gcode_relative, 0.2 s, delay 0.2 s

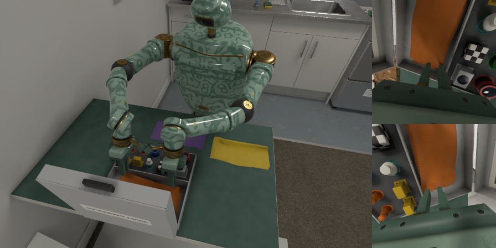R 723 -134 76, 25 3 -97, 96 14 25, 18. L 700 50 76, 25 4 -97, -96 -14 -25, 18. Base. Camera 1121 257 798, -68 -25 -69, -36 93 1

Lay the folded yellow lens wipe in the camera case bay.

T1 G91 G1 X-1.6 Y-0.1 Z22.9 A-0.1 B-1.0 C0.0 S18.3
T2 G91 G1 X-1.2 Y-0.2 Z23.1 A0.1 B-1.1 C0.0 S18.3
